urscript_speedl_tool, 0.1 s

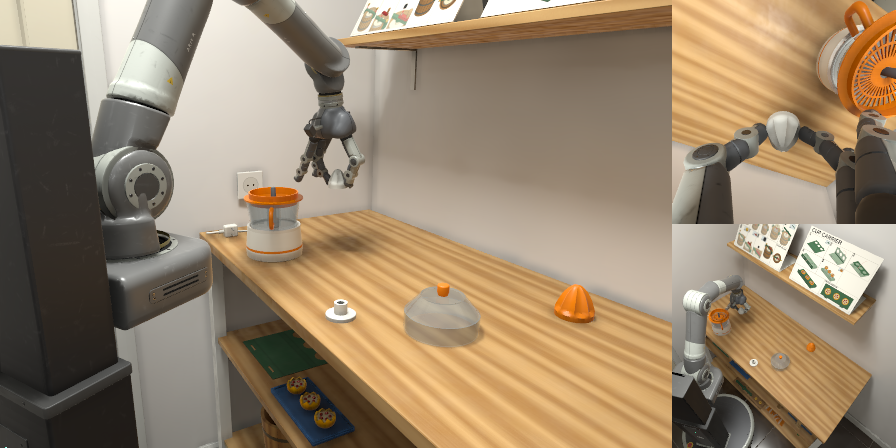R 5 221 1246, 9 99 11, -79 1 61, 39, tips 0 -33 176, 30 105 173, 0 29 178, -30 95 176. Camera 434, 0 26 96, 100 -1 0

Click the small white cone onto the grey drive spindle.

speedl(in_tool([0.092, 0.218, -0.062, -0.04, 0.00, -0.23]), a=5)
rq_move(214)
set_thumb([0.000, 0.000, 0.000])
set_index([0.000, 0.000, 0.000])
set_middle([0.000, 0.000, 0.000])
set_ring([0.000, 0.000, 0.000])
